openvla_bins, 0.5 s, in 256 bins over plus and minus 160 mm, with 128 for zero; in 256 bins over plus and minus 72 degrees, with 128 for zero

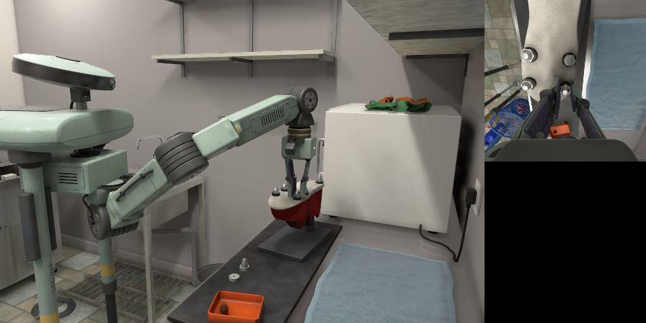R 153 78 1024, 0 98 21, 90 9 -42, 17. Base. Camera 1406, 0 -98 -21

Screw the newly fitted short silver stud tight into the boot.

128 128 128 128 150 133 67 128 128 128
